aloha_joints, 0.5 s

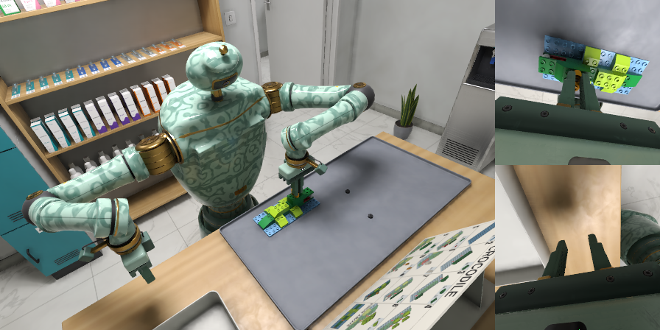R joints 116 96 -86 129 -127 129 -98, 359 -424 937, 0 0 -100, -100 7 0, 35. L joints 112 29 -92 126 -118 106 58, 394 79 893, -1 0 -100, -8 -100 0, 9. Torso joints 201. Base. Camera 855 -390 1542, -66 42 -62, 61 78 -13
[1.948, 0.511, -1.606, 2.191, -2.056, 1.851, 1.013, 0.08, 2.017, 1.669, -1.493, 2.245, -2.225, 2.243, -1.712, 0.31, 0.201, 0.000, 0.000, 0.000]

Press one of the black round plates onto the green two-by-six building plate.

[1.979, 0.516, -1.584, 2.184, -2.023, 1.875, 0.991, 0.17, 2.016, 1.670, -1.494, 2.245, -2.225, 2.242, -1.712, 0.31, 0.201, 0.000, 0.000, 0.000]
